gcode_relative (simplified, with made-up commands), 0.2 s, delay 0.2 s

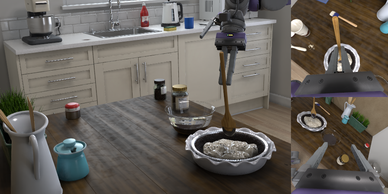R 436 -96 307, 37 77 -52, 92 -22 32, 80. L 338 387 265, 7 56 -82, 99 -13 -1, 9. Camera 245 1386 527, 30 -91 -29, -95 -30 -5

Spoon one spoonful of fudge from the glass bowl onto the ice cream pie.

T2 G91 G1 X-3.3 Y-30.8 Z0.4 A9.7 B-1.2 C-0.3 S0.0
